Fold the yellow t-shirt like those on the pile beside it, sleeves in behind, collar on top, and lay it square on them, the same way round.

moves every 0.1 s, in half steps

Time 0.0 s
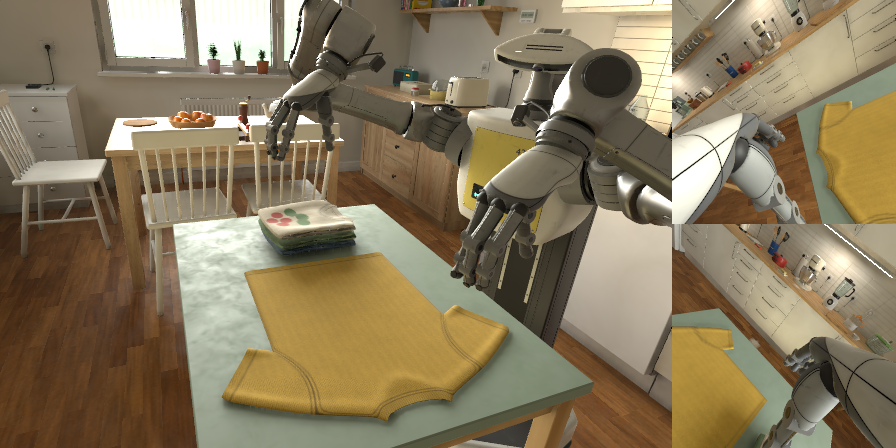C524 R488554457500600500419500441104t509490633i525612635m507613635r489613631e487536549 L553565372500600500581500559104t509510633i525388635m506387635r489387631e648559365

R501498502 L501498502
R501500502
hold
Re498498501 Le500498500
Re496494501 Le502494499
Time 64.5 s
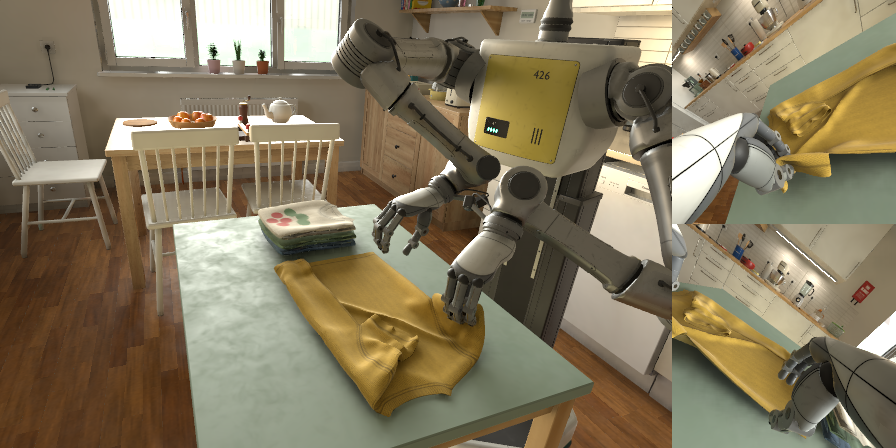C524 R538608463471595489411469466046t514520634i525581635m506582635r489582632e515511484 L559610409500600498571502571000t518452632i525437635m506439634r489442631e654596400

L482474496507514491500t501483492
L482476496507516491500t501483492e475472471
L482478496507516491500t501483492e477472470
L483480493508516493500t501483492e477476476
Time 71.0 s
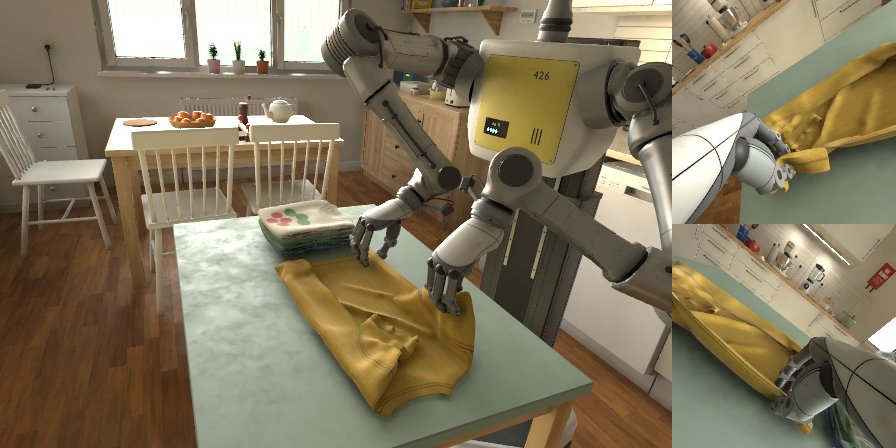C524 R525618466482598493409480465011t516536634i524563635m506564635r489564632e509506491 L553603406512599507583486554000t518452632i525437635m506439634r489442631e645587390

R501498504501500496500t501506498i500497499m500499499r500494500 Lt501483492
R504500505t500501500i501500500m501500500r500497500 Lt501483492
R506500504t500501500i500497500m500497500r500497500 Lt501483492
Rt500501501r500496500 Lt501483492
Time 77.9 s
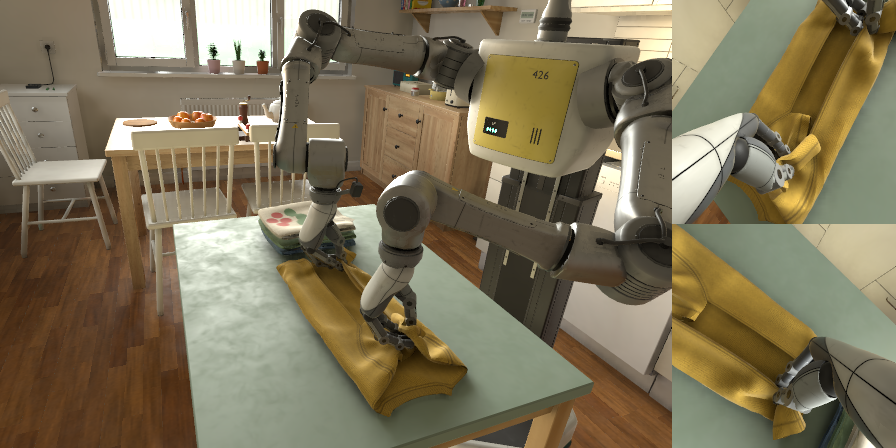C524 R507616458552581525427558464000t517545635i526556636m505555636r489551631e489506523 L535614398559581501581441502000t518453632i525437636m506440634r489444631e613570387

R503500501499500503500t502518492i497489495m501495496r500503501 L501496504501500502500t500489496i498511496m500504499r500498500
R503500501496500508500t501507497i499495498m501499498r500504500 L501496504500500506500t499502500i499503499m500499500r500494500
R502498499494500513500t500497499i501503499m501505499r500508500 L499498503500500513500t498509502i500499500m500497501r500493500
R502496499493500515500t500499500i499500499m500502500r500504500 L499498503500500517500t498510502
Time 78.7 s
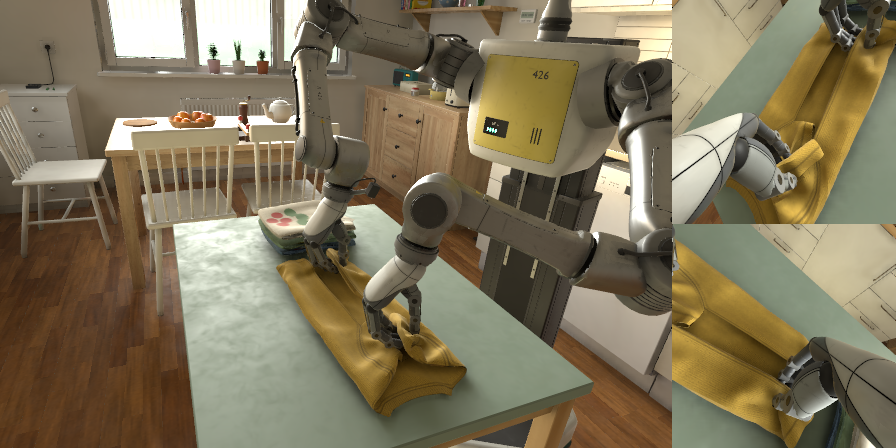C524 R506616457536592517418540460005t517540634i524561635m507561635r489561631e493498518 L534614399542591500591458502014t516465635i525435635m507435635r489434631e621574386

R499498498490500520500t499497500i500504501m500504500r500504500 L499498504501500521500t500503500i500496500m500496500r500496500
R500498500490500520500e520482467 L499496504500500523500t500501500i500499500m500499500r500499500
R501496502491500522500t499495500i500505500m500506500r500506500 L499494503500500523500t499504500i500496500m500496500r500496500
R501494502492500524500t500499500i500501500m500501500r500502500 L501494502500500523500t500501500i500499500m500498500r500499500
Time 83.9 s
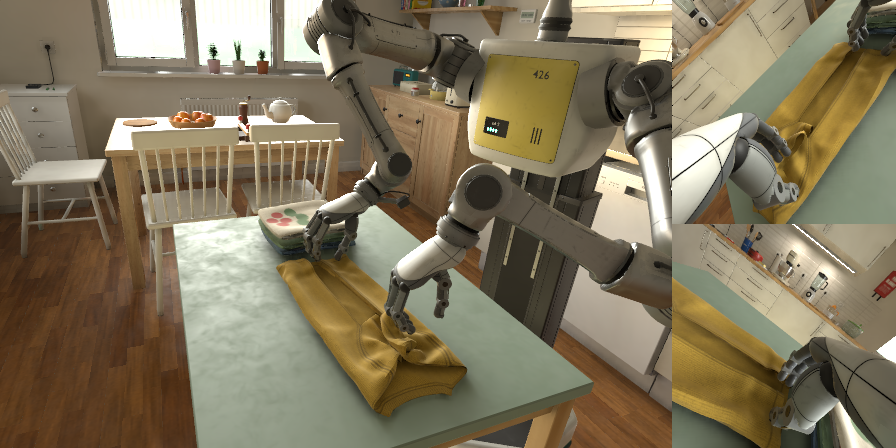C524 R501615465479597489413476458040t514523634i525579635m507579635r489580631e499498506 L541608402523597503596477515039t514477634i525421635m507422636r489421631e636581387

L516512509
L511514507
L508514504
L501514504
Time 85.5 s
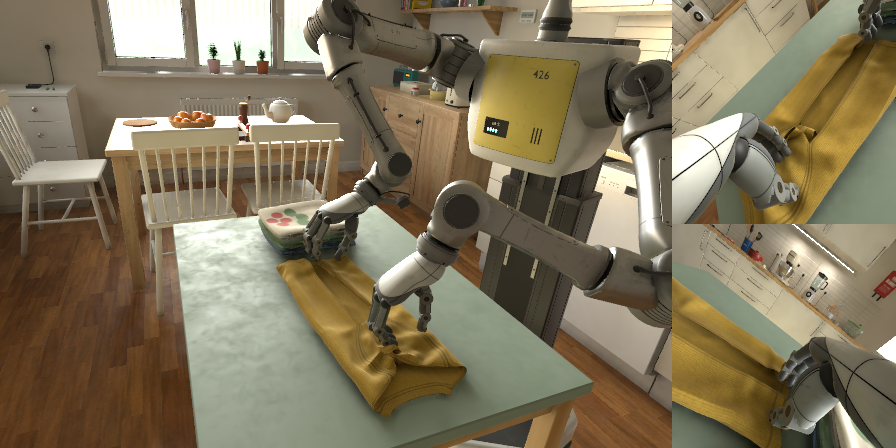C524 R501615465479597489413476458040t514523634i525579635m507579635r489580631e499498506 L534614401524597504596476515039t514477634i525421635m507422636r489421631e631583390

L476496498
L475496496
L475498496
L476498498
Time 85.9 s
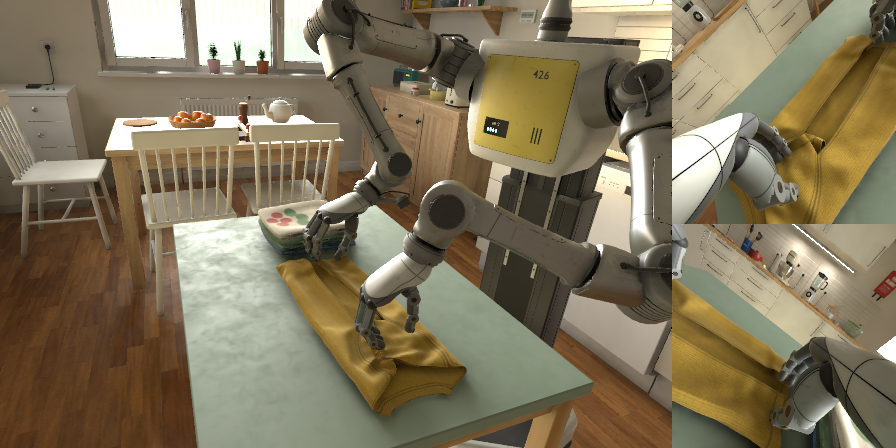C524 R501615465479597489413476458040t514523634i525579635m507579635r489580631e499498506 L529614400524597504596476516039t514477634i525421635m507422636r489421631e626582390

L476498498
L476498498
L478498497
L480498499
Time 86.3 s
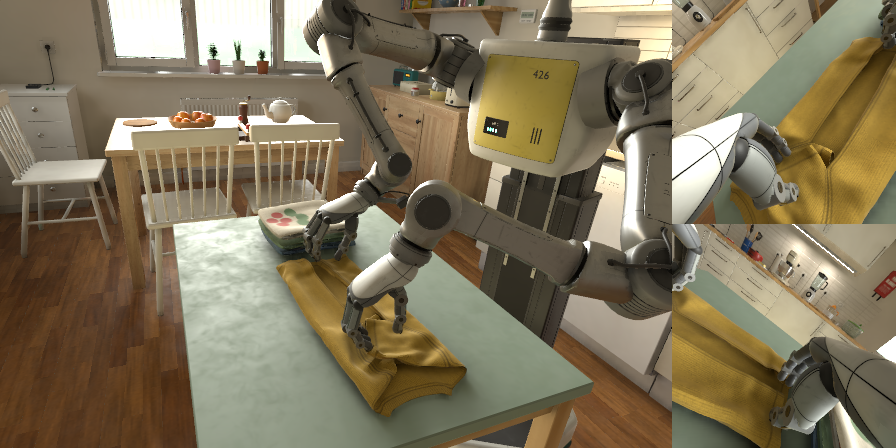C524 R501615465479597489413476458040t514523634i525579635m507579635r489580631e499498506 L523614399524597503596476515039t514477634i525421635m507422636r489421631e621580391

L484500497
L487498498
L489498498
L492498501
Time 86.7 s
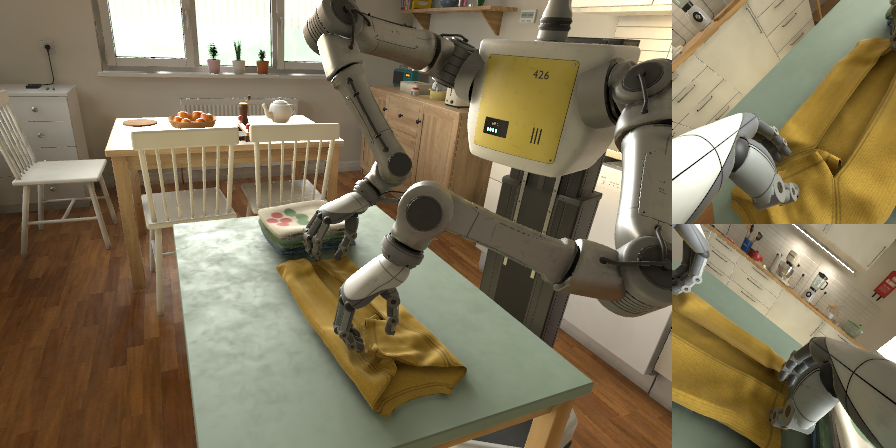C524 R501615465479597489413476458040t514523634i525579635m507579635r489580631e499498506 L520614398524597504596476515039t514477634i525421635m507422636r489421631e618580392

L496498501
L498498501
hold
hold
hold
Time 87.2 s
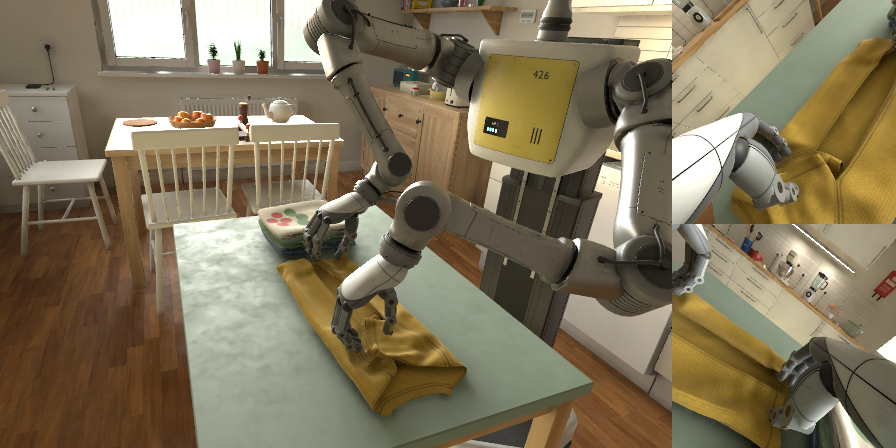C524 R501615465479597489413476458040t514523634i525579635m507579635r489580631e499498506 L520614398524597503596476515039t514477634i525421635m507422636r489421631e617579392

R501496502 L503496501500502500500t500501500m500499500r500499500
R501494502500498500500t500499500m500501500 L503492501501504502500
R503488501i500501500r500501500 L501486502499506503500i500499500m500499500
R504482501502496499500 L501482502499508503500
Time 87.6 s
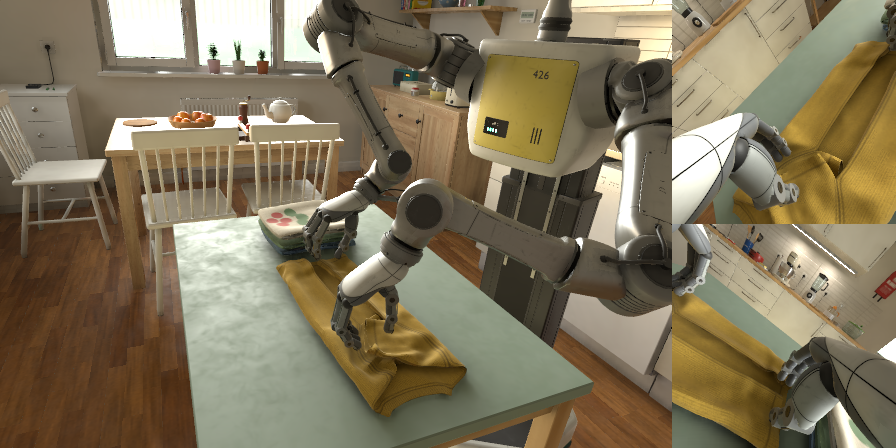C524 R501614465479597489413476457041t514522634i525579635m507579635r489580631e499497506 L520613398523597503596477513041t514478634i525421635m507421636r489420631e618579391

R504478501502494499500t500499500m500501500 L501476502499510504500t500501500i500498500m500499500r500499500
R503474501501492497500i500501500r500501500 L499474503499512504500i500499500
R503470501501492497500 L495474504499512504500t500502500i500499500m500498500r500498500
R503468501501492497500t500499500m500501500 L491472505501514504500t500501500m500499500r500499500
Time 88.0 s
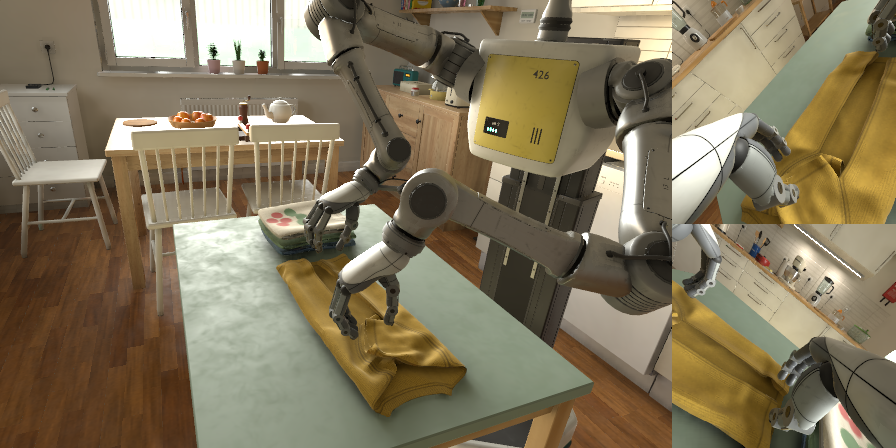C524 R502608465481598489415478452043t514522634i525580635m507580635r489581631e500491508 L519608398520598500598480504043t514479634i525419636m507419636r489419631e618577389

R504466501503492497500 L489472506502516506500t500501500i500499500r500499500
R504464501503492497500t500499500i500501500r500501500 L488474507500518506500t500501500
R504462501501490497500t500499500 L486476509500522506500i500499500m500499500
R505462502501490497500m500501500e509456518 L484476510502526506500t500501500
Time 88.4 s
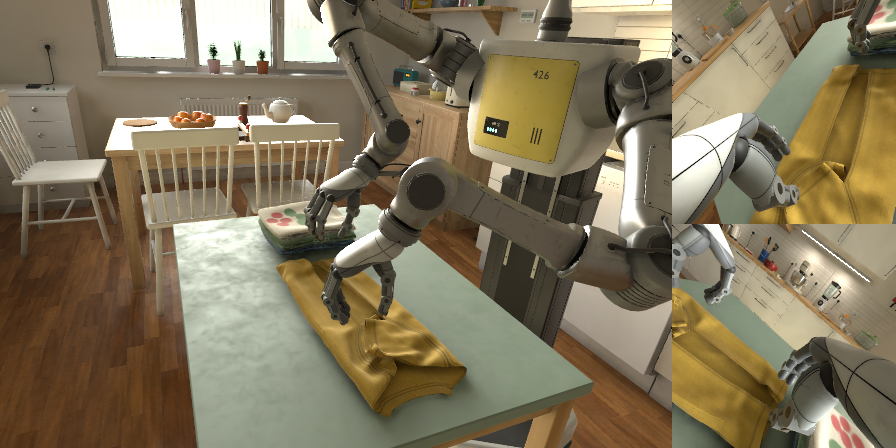C524 R503601465484598490418481446044t514521634i525581636m507581635r489582631e501482512 L515603399516599498598484489045t514480634i525419636m507418636r489418631e616574388

R503462503503490497500t500499500i500501500r500501500 L481478511502528506500t500501500i500499500r500499500
R504462501503490497500t500499500 L481480511503530508500
R504464501501492497500t500499500m500501500e498472535 L481482513503532508500t500501500
R504468501501492497500t500499500i500501500r500501500e488484543 L481482513503532508500t500501500i500499500m500499500r500499500
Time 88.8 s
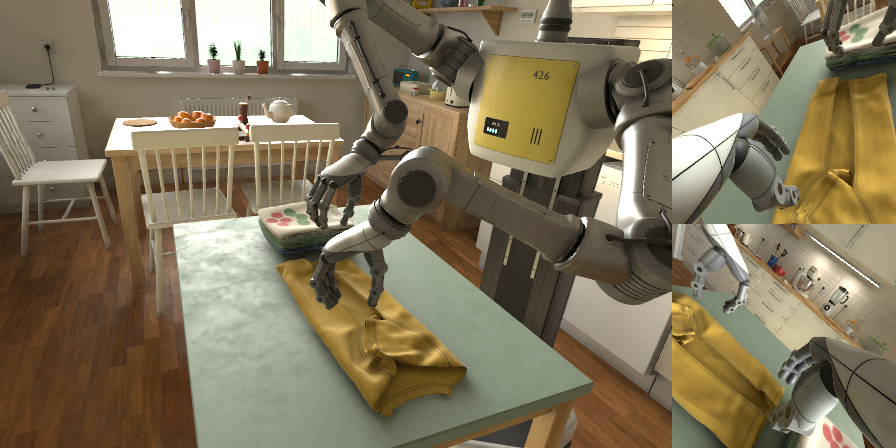C524 R503593465486599491422483440046t514520634i525582636m507582636r489583631e502474517 L511599401510599497594489467047t513481634i525418636m507418636r489417631e613570387

R503470501501492497500t500499500e492484537 L481486513503530508500
R503472501501492497500t500499500m500501500 L483486511502528506500t500501500
R504476501501494497500t500499500i500501500r500501500 L488490508502524506500
R504480501501496497500t500499500 L489490506502520506500t500501500i500499500m500499500r500499500
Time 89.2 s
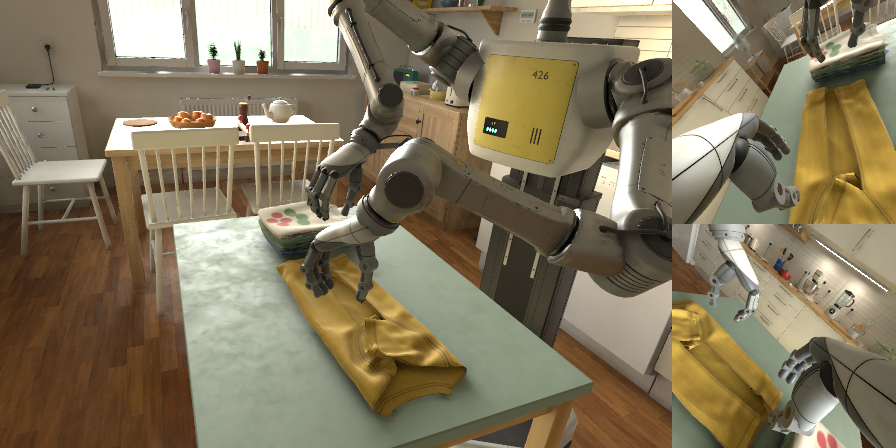C524 R504588464489599491424485436048t513519634i525583636m507583636r489584631e502470523 L507597403505600497586494449048t513481634i525417636m507417636r489417631e610567387

R503486501t500499500 L492494507501514504500
R501490502500498500500 L496496506501510502500
hold
L501496502
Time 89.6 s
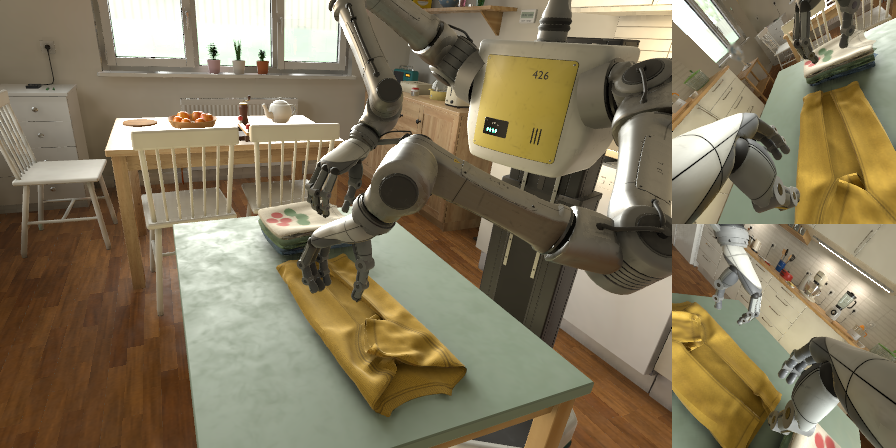C524 R504587464489599491425486435049t513518634i525583636m507583636r489584631e503468525 L506597404504600497583495444049t513482634i525416636m507416636r489416631e608566387

hold
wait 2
R505502502499502498500
R512506504499504492500
R524514508500508483500
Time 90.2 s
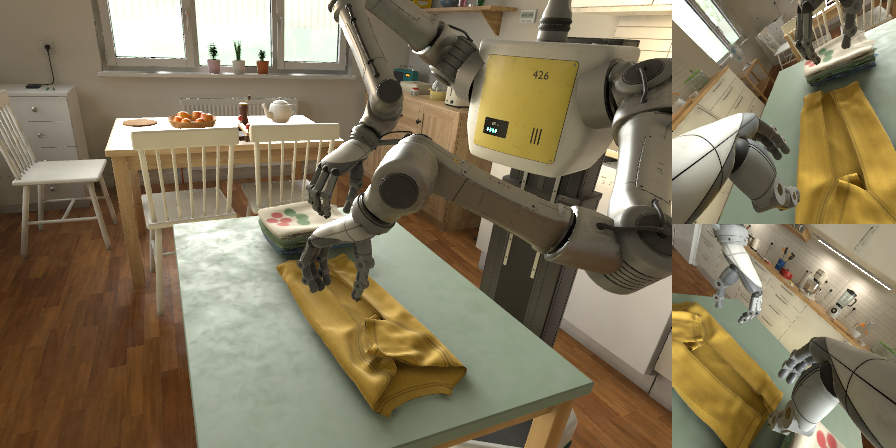C524 R505588465491599491424488436049t513518634i525583636m507583636r489584631e502468525 L506597404504600497583495444049t513482634i525416636m507416636r489416631e608566387

R536522512499514475500e481526513
R550528514499520467500e473538518
R563532516497526456500e468544524 L501498502
R577530513496530448500e466550529
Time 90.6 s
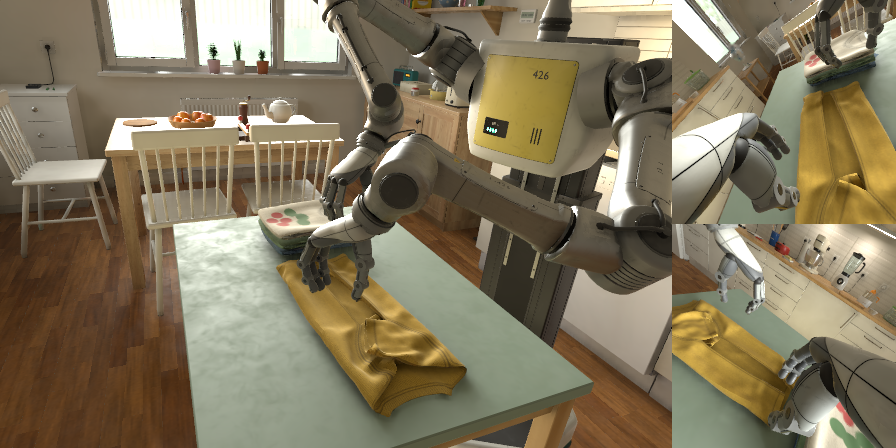C524 R514592467509599491416503445049t513518634i525583636m507583636r489584631e497475528 L506596404504600497583495444049t513482634i525416636m507416636r489416631e608566387

R587524511495536440500e464558536
R596514506495542432500e461566546
R600500500494548425500e462572554
R599482492496554418500e465578562
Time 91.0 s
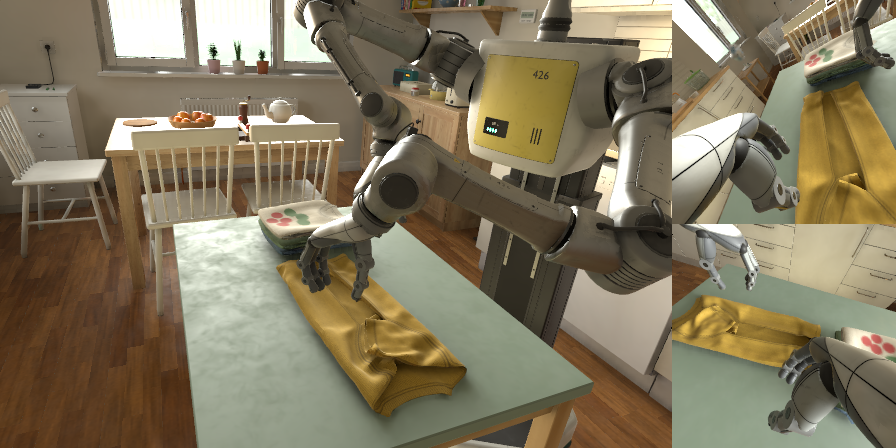C524 R537596468552582477415546473049t513518634i525583636m507583636r489584631e490488536 L506597404504600497583495444049t513482634i525416636m507416636r489416631e608566387

R591462482494558413500e468582571
R576442470493564409500e474584575
R554426461493568405500e480588581
R526410454495572402500e487590588
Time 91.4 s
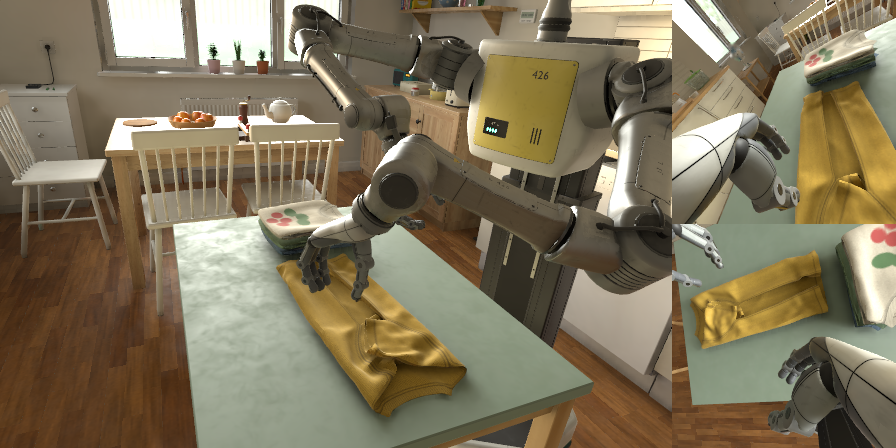C524 R554583461574539445455589503049t513518634i525583636m507583636r489584631e484504550 L506597404504600497583495444049t513482634i525416636m507416636r489416631e608566387

R493398450494576400500
R456392450494580400500
R420394454495582398500
R389404463496582400500
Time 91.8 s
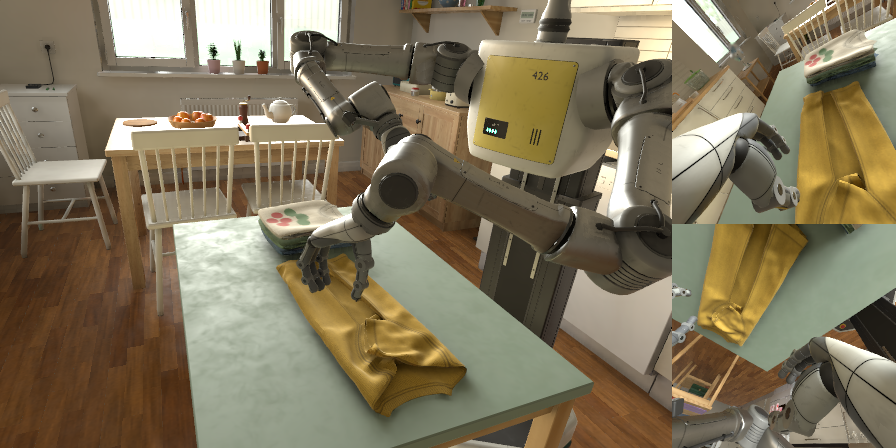C524 R545560449541494409528596507049t513518634i525583636m507583636r489584631e484518568 L506597404504600497583495444049t513482634i525416636m507416636r489416631e608566387

R365418474495580404500e517566577
R354434484496580406500e518554568
R355452493497576410500
R365474497501570413500
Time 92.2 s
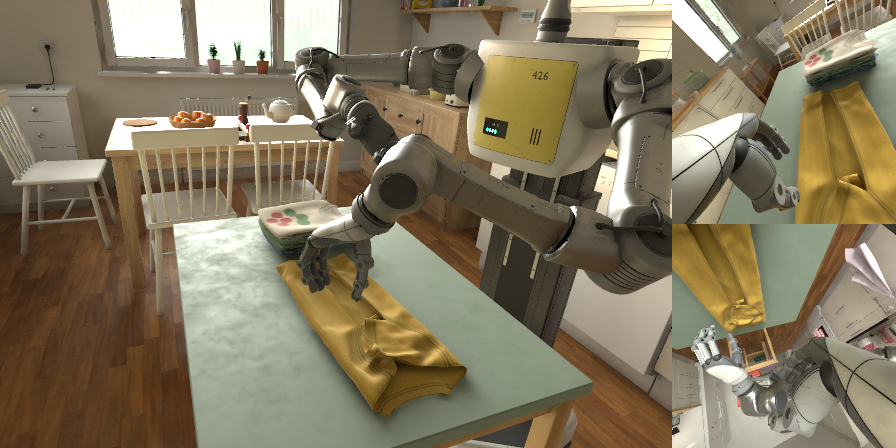C524 R513546444478487403578557475049t513518634i525583636m507583636r489584631e487527582 L506597404504600497583495444049t513482634i525416636m507416636r489416631e608566387

R379490499504564418500e510542516
R396510501508558421500
R418532504513550425500e502530495
R441544506517546428500e500526487
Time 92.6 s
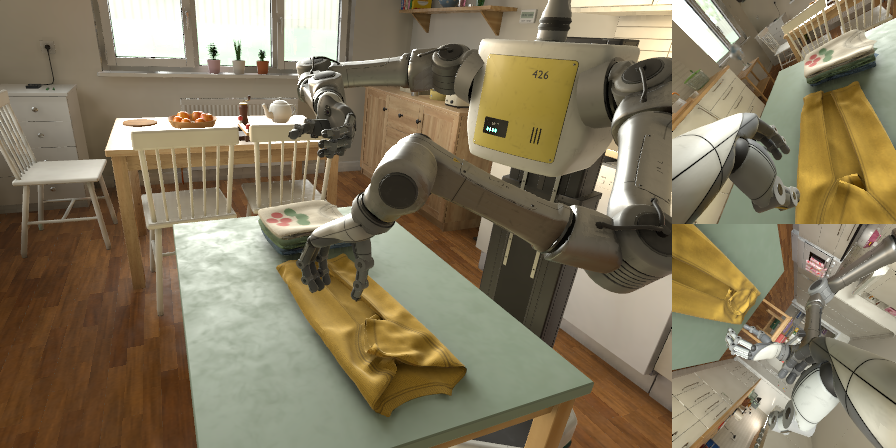C524 R488548445442518421581512443049t513518634i525583636m507583636r489584631e488532584 L506597404504600497583495444049t513482634i525416636m507416636r489416631e608566387

R461558510522542431500e498522484
R480568516527536433500e498520484
R499572520528530437500e498518484
R515572524532526440500e498516484
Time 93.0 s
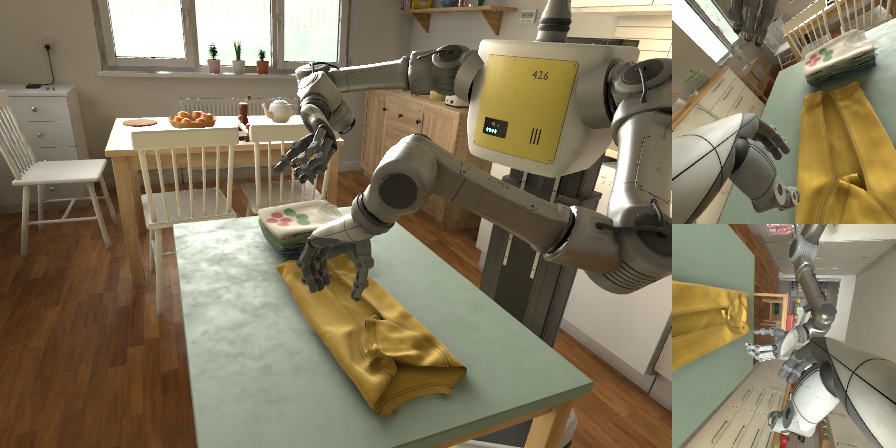C524 R482562448442555441566491426049t513518634i525583636m507583636r489584631e488536582 L506597404504600497583495444049t513482634i525416636m507416636r489416631e608566387

R529568528534520445500e498514484
R541562530532516448500e499514485
R549556531532512452500e498510488
R554546532529508458500e498506488
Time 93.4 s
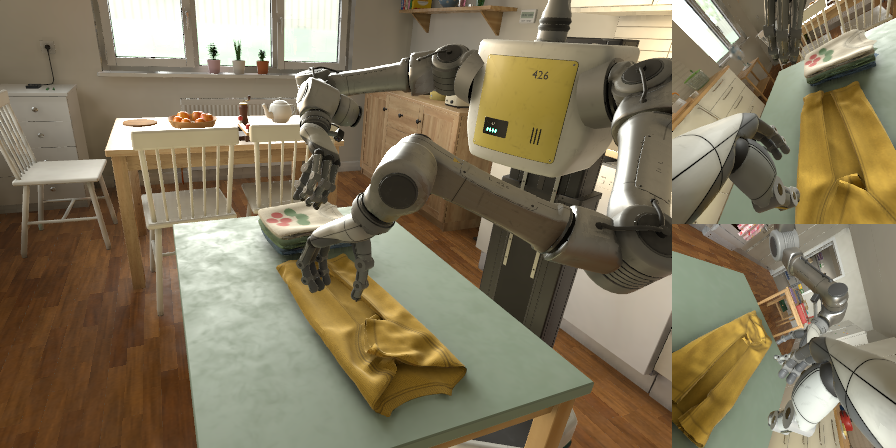C524 R491579456466588467549487414049t513518634i525583636m507583636r489584631e488539580 L506597404504600497583495444049t513482634i525416636m507416636r489416631e608566387

R556538531528504460500e498506488
R553530530526502465500e499506490
R550522527523500470500e498504488
R544516522519500476500e499506490
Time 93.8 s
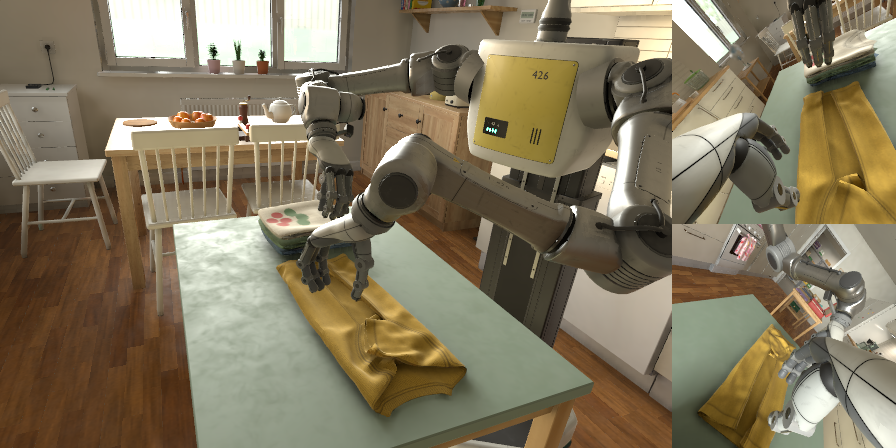C524 R503587463490598485544491411049t513518634i525583636m507583636r489584631e488540579 L506596404504600497583495444049t513482634i525416636m507416636r489416631e608566387

R537510521516500479500e499506492
R529506517512500485500e500506494
R521504512509500490500
R513502506504498494500
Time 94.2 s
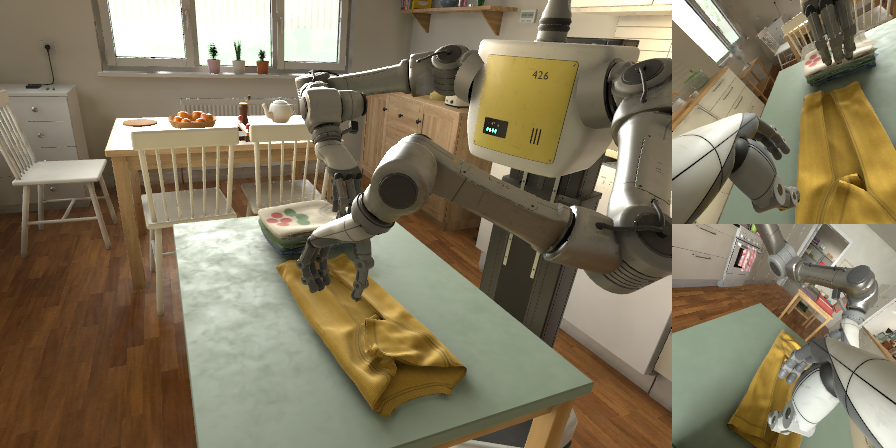C524 R509589467501600495543495410049t513518634i525583636m507583636r489584631e488541578 L506597404504600497583495444049t513482634i525416636m507416636r489416631e608566387

hold
R502498499500500500500
hold
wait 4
R504498499
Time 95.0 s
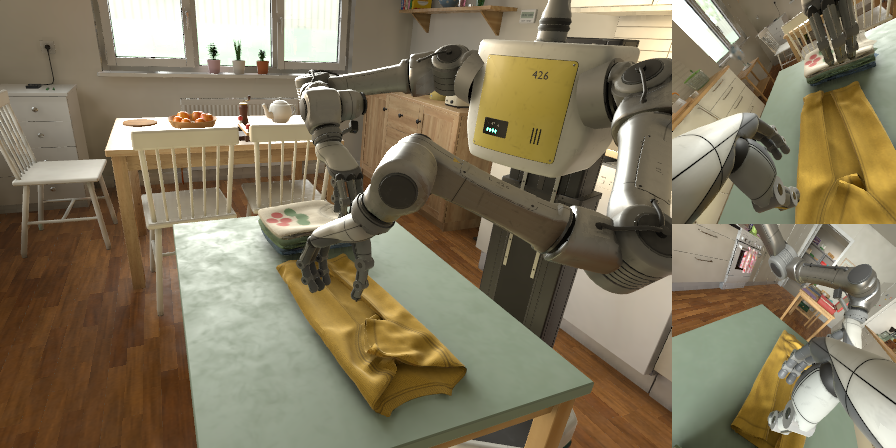C524 R510589467502600495544495410049t513518634i525583636m507583636r489584631e488541578 L506597404504600497583495444049t513482634i525416636m507416636r489416631e608566387

hold
hold
R503500501 L501498504500502500500
R503502501m500501500 L499498509500504500500
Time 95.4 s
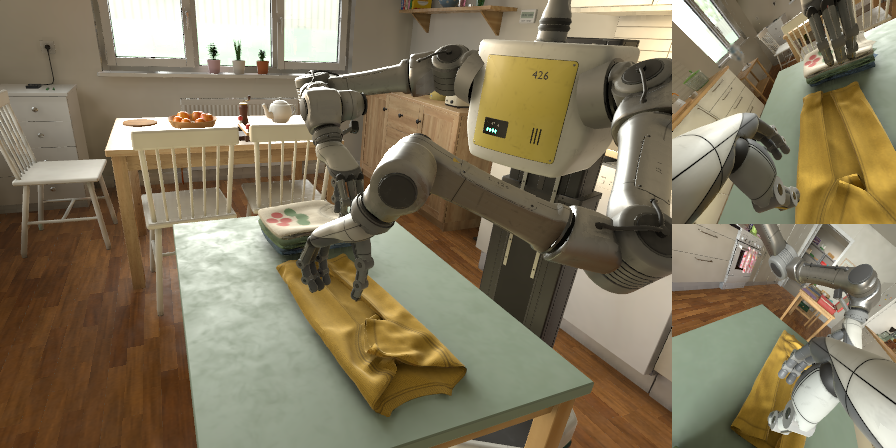C524 R510589467502600495544495410049t513518634i525583636m507583636r489584631e488541578 L506597404504600497582495443049t513482634i525416636m507416636r489416631e608566387

R503506501 L495500515500506500500
R502508499 L490500520500508500500
R502512499 L487500528501512502500
R504514499 L485500535501514502500
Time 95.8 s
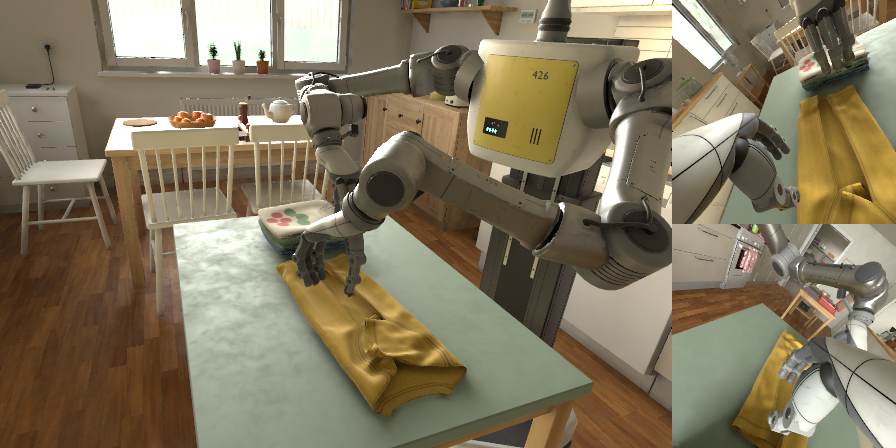C524 R510591466502600495544495410050t513518634i525583636m507584636r489584631e488543578 L503597408504600497579495439049t513482634i525416636m507416636r489416631e605566388

R504518501502502499500 L483502540501516502500
R503518501503502501500t500499500i500501500r500501500 L481502543501516502500t500501500r500499500
R502520499 L480504545501518502500
R504522499 L479506548501518502500
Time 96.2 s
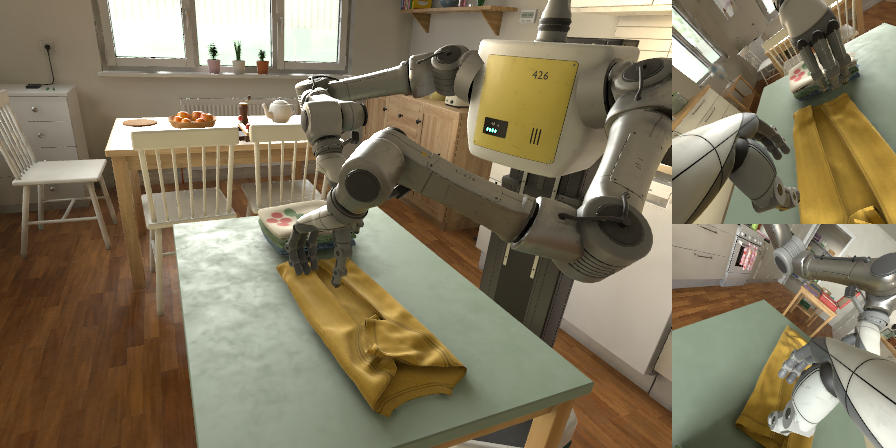C524 R510596466502600496543496410051t513518634i525584635m507584636r489585631e489545577 L498598418502600497570496428050t513482634i525416636m507416636r489415631e599565392

R504524499 L478508550501518502500
R504524499 L477506553501518502500
R504524499500502500500 L475508556501518502500
R504522499 L477512555502516499500i500499500m500499500
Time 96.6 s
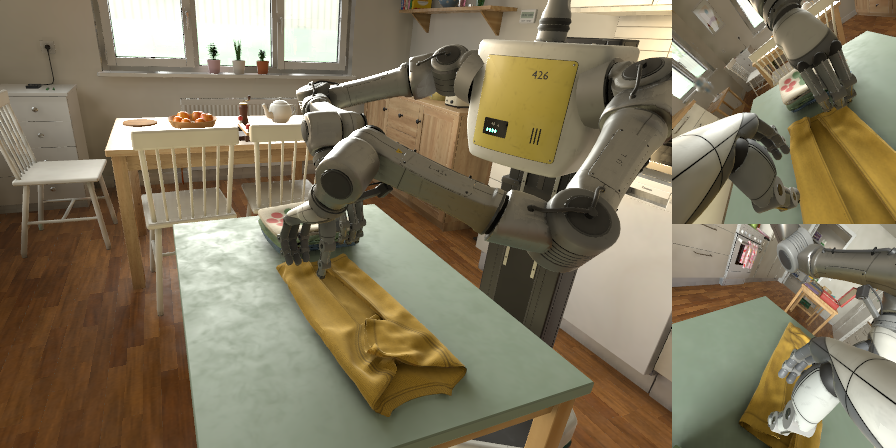C524 R510602466502600497542496410051t513517634i525584635m507584636r489585631e490548577 L493601429501600498560497420050t513482634i525416636m507416636r489415631e591565398

R502522499 L478512552503514501500
R504524499 L480514550501512502500
R504522499 L483516548501510502500
R504520499 L483518547501510502500
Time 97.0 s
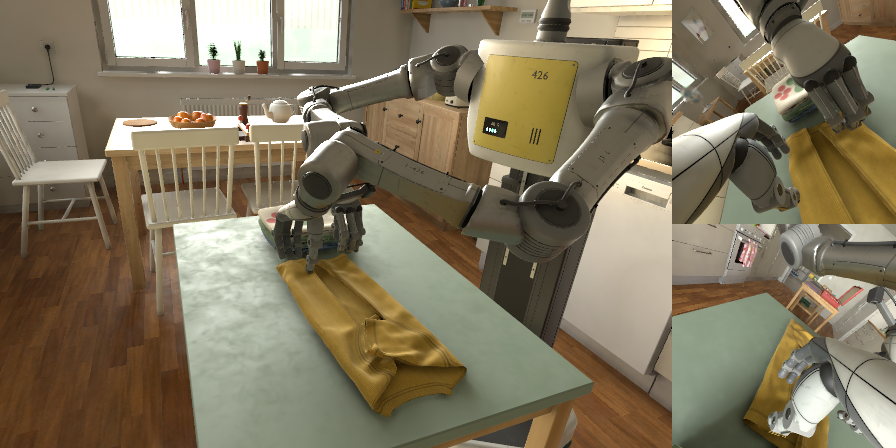C524 R510607466502600496542496410051t513517634i525584635m507584636r489585631e491552577 L488604440501600498553498415051t513483634i525416636m507415636r489415631e584565405

R504518501501502502500 L485518541503510501500
R504518501 L487520541503510501500
R504516499 L490520538503508501500
R502514499 L493520532501508502500
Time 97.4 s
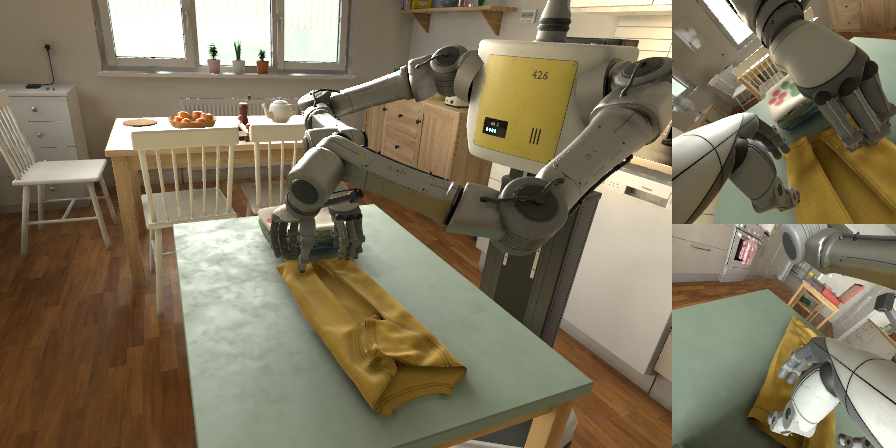C524 R511610466501600497542497409051t513517634i525584635m507584636r489585631e492554576 L485608447501600500547499412051t513483634i525415636m507415636r489415631e580565411

R502512499 L493518528501508504500
R504510499500502500500 L494516524501508504500
R504508499 L497514520503506501500
R504506501 L499512515502504499500
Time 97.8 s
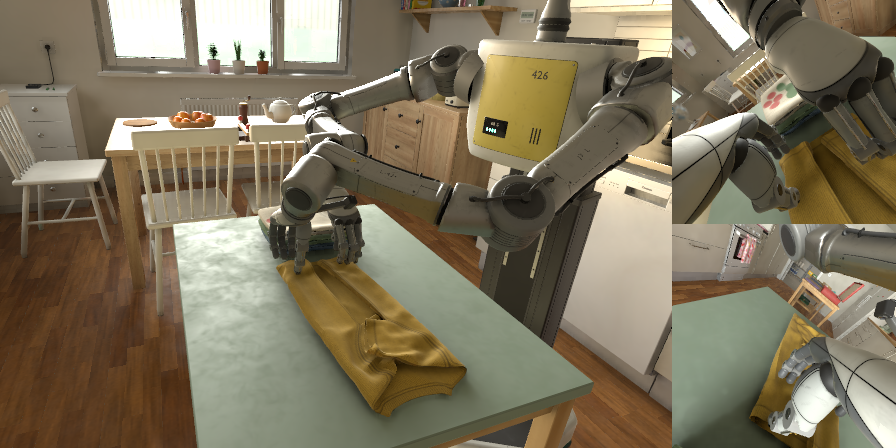C524 R511613466502600497541496409051t513517634i525584635m507584636r489585631e492556576 L483612453499600501542501409051t513483634i525415636m507415636r489415631e577566416

L500508511501504502500
R504502501 L501504508
R502500499 L501500504500502500500
hold
